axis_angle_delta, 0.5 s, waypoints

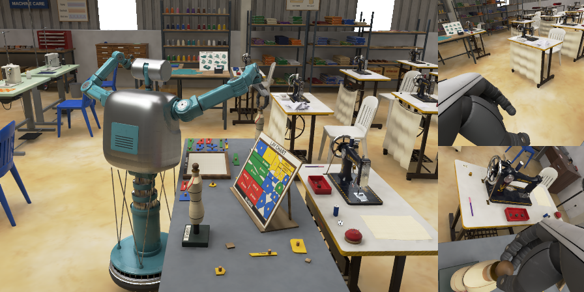R 514 -497 313, 7 17 -98, -36 -91 -19, 16, tips 12 30 124, 24 61 124, 5 60 124. L 498 347 410, 11 -56 -82, -98 -20 0, 19, tips 15 -23 124, 16 -71 125, 7 -43 74. Base. Camera -1616 -1302 854, 84 43 -33, 46 -89 1

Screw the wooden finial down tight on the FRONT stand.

right position: 0.0 -0.1 0.0; rotation: -0.02 -0.04 -1.00 0.5; gripper: 0.1; thumb: 1.1 2.5 -0.9; index: -0.2 -1.0 -0.3; middle: 0.1 -1.0 -0.5
left position: 0.0 0.0 0.0; gripper: 1.9; thumb: 0.0 0.0 0.0; index: 0.0 0.1 0.0; middle: 0.0 0.0 0.0
base: 0.0 0.0 0.0
